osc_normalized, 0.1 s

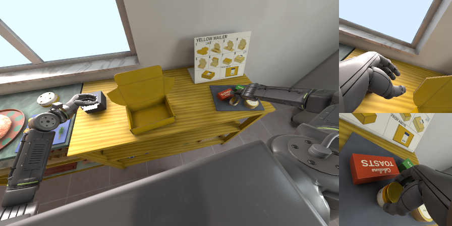R 439 -567 47, 0 0 -100, 74 -67 0, 41, tips 14 13 104, 18 66 105, 3 67 105, -10 61 102, -23 62 92. L 566 232 188, 22 -85 -47, -97 -25 0, 22, tips 13 -22 105, 18 -57 105, 3 -57 105, -11 -57 102, -23 -59 92. Base. Head -17 58. Camera 119 -21 632, 50 -15 -85, -29 -96 0

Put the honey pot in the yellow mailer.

[0.001, -0.001, 0.052, 0.000, 0.000, 0.000, 0.34, 0.000, 0.000, 0.000, 0.000, 0.000, 0.000, 0.000, 0.000, 0.000, 0.000, 0.000, 0.000, 0.000, 0.000, 0.000, 0.000, 0.000, 0.000, 0.000, 0.000, 0.000, 0.45, 0.000, 0.000, 0.000, 0.000, 0.000, 0.000, 0.000, 0.000, 0.000, 0.000, 0.000, 0.000, 0.000, 0.000, 0.000, 0.000, 0.000, 0.000, 0.000, 0.000]
